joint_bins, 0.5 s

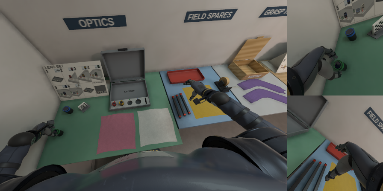R joints -30 59 8 120 28 -30 32, 458 -380 963, 34 3 -94, 93 10 34, 96, tips 15 -12 123, 21 106 124, 4 106 125, -13 107 122, -28 104 102. L joints -37 48 21 108 24 -53 50, 351 541 866, 0 -1 -100, -78 -62 0, 47, tips 16 -16 124, 24 -77 125, 6 -77 125, -10 -40 66, -21 -39 60. Torso joints 811. Base. Head -9 57. Camera 119 -11 1509, 54 -9 -84, -16 -99 0

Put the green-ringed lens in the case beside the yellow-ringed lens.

128 128 128 128 128 128 128 255 128 128 128 128 128 128 128 128 128 128 128 128 128 128 128 133 124 121 120 123 134 127 54 128 122 128 128 134 128 128 132 128 128 128 128 128 128 128 128 128 128 128 128 128
